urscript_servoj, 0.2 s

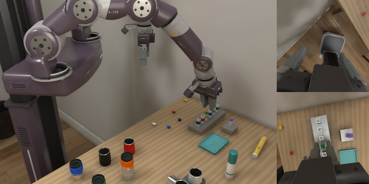R joints -12 54 24 60 27 29 -63, 592 -22 87, 20 27 -94, 80 -60 0, 21. L joints 5 7 28 127 0 18 -5, 317 213 183, 0 0 -100, 0 -100 0, 94. Torso joints 762. Camera 450 -922 615, -13 87 -47, 99 13 -2
servoj([-0.2158, 0.9408, 0.4226, 1.0500, 0.4648, 0.5070, -1.1005]) # right
rq_move(199) # right
servoj([0.0947, 0.1196, 0.4888, 2.2134, 0.0002, 0.3199, -0.0950]) # left
rq_move(0) # left
set_torso([0.762])

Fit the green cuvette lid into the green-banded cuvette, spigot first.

servoj([-0.2231, 0.9738, 0.4255, 1.0283, 0.4753, 0.4913, -1.1062]) # right
